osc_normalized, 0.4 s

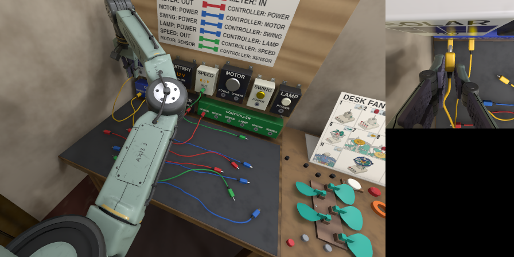R 824 318 177, 24 14 -96, -1 -99 -15, 12. Base. Camera 252 -152 523, 70 22 -68, 36 -93 8

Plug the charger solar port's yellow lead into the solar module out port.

[0.101, -0.009, -0.011, -0.004, 0.015, 0.014, 1.00, 0.000, 0.000, 0.000]
